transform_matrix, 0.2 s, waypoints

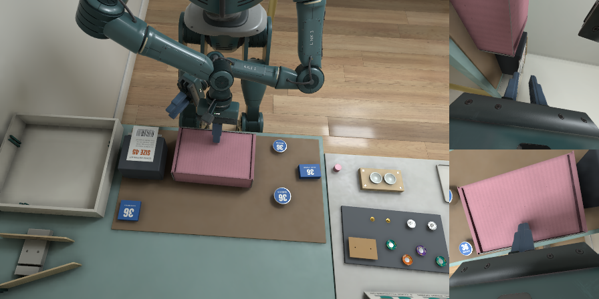R 456 4 88, 37 -2 -93, -6 -100 0, 0. L 386 -135 104, 82 -56 -12, 6 -13 99, 22. Base. Camera 888 41 926, -43 -1 -90, -6 100 2
right matrix: 0.929 -0.055 0.367 0.456 -0.050 -0.998 -0.025 0.004 0.367 0.005 -0.930 0.088; gripper: 0.000
left matrix: 0.569 0.060 0.820 0.386 0.819 -0.133 -0.558 -0.135 0.075 0.989 -0.125 0.104; gripper: 0.022
base: 0.000 0.000 0.000

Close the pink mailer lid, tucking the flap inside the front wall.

right matrix: 0.930 -0.054 0.365 0.456 -0.049 -0.999 -0.025 0.004 0.366 0.005 -0.931 0.088
left matrix: 0.489 0.125 0.863 0.393 0.872 -0.036 -0.488 -0.176 -0.030 0.991 -0.127 0.100
